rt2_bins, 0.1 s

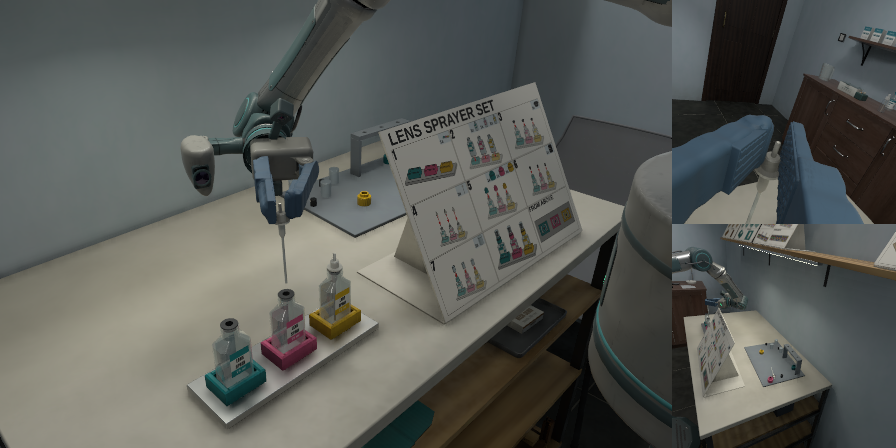R 466 342 234, -80 59 -10, 59 81 2, 10. Base. Camera 3 714 532, 61 -63 -48, -72 -70 -1

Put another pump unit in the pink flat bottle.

0 128 129 119 128 128 128 236 128 128 128
